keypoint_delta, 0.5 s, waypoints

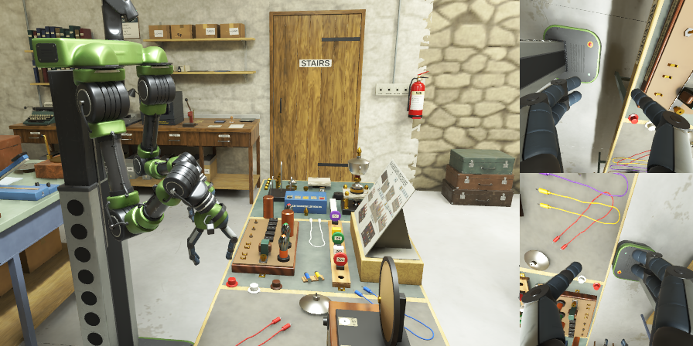R -135 528 980, -1 100 0, -98 -1 -19, 71, tips 0 -44 145, 12 44 146, -12 44 147. L -229 631 1495, 0 100 0, 100 0 -8, 71, tips 0 45 146, 12 -44 146, -12 -44 147. Base. Camera 801, 0 29 96, 100 1 0

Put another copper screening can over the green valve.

R498501495504500502495500501t500500500i500500500m500500500 L498499496505500500496500501t500500500i500500500m500500500 B501418535
